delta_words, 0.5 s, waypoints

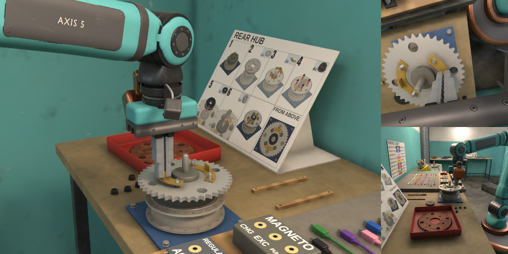R -46 330 749, 0 100 0, -89 0 -47, 2. Base. Camera 438, 0 32 95, 100 0 0

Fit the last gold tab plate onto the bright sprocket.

R right 1 down 8 tipaway 0 close 2 B500500500
